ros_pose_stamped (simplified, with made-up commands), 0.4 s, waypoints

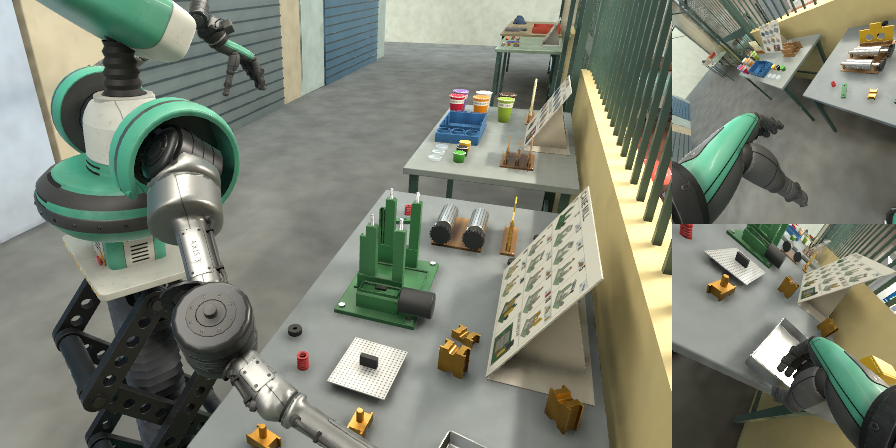R 147 -705 33, 8 4 -100, 90 44 9, 22, tips 15 28 124, 21 65 125, 4 65 125, -12 66 122, -27 68 109. L 423 299 426, -1 -1 -100, -100 -8 1, 96, tips 15 12 123, 21 -106 124, 4 -106 125, -13 -107 122, -28 -104 102. Base. Camera -247 -957 706, 55 71 -44, 79 -62 -1
right_pose: {position: {x: 0.1465, y: -0.7054, z: 0.0331}, orientation: {x: 0.530, y: 0.847, z: 0.038, w: 0.021}}
right_gripper: {position: 0.0220}
right_thumb: {thumb_x: 0.0152, thumb_y: 0.0280, thumb_z: 0.1240}
right_index: {index_x: 0.0209, index_y: 0.0650, index_z: 0.1251}
right_middle: {middle_x: 0.0041, middle_y: 0.0650, middle_z: 0.1254}
right_ring: {ring_x: -0.0124, ring_y: 0.0661, ring_z: 0.1217}
right_little: {little_x: -0.0275, little_y: 0.0683, little_z: 0.1095}
left_pose: {position: {x: 0.4230, y: 0.2994, z: 0.4257}, orientation: {x: 0.735, y: -0.679, z: 0.000, w: 0.004}}
left_gripper: {position: 0.0960}
left_thumb: {thumb_x: 0.0151, thumb_y: 0.0120, thumb_z: 0.1231}
left_index: {index_x: 0.0211, index_y: -0.1057, index_z: 0.1242}
left_middle: {middle_x: 0.0040, middle_y: -0.1062, middle_z: 0.1253}
left_ring: {ring_x: -0.0125, ring_y: -0.1069, ring_z: 0.1215}
left_little: {little_x: -0.0281, little_y: -0.1044, little_z: 0.1022}
base: {forward: 0.0000, left: 0.0000, turn_left: 0.000}

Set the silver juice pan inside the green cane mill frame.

right_pose: {position: {x: 0.1466, y: -0.7055, z: 0.0238}, orientation: {x: 0.530, y: 0.847, z: 0.037, w: 0.022}}
right_gripper: {position: 0.0214}
right_thumb: {thumb_x: 0.0152, thumb_y: 0.0286, thumb_z: 0.1237}
right_index: {index_x: 0.0209, index_y: 0.0646, index_z: 0.1252}
right_middle: {middle_x: 0.0041, middle_y: 0.0635, middle_z: 0.1254}
right_ring: {ring_x: -0.0124, ring_y: 0.0645, ring_z: 0.1217}
right_little: {little_x: -0.0275, little_y: 0.0668, little_z: 0.1095}
left_pose: {position: {x: 0.4227, y: 0.2999, z: 0.4254}, orientation: {x: 0.735, y: -0.678, z: 0.000, w: 0.004}}
